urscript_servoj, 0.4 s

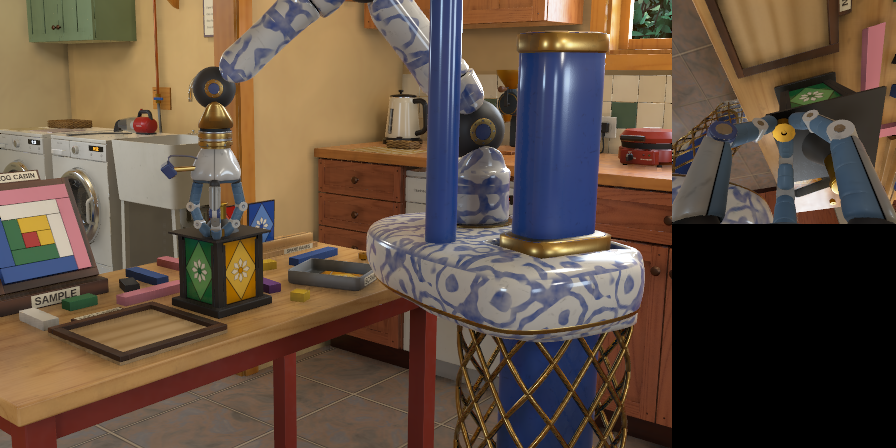R joints -72 31 -2 102 1 47 93, 216 441 158, 1 0 -100, 92 -40 0, 19, tips 0 -17 144, 17 5 145, -14 11 145. Torso joints 573. Base. Camera -1143 913 441, 87 -46 -19, -46 -89 0
servoj([-1.2602, 0.5408, -0.0343, 1.7794, 0.0174, 0.8157, 1.6252])
rq_move(221)
set_thumb([0.000, -0.017, 0.144])
set_index([0.017, 0.005, 0.145])
set_middle([-0.014, 0.011, 0.145])
set_torso([0.573])
set_base([0.000, 0.000, 0.0000])

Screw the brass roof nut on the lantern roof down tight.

servoj([-1.3076, 0.5402, -0.0941, 1.7806, 0.0575, 0.8194, 1.8468])
rq_move(248)
set_thumb([0.000, -0.007, 0.139])
set_index([-0.003, 0.004, 0.136])
set_middle([-0.002, -0.004, 0.136])
set_base([0.000, 0.000, -0.0002])
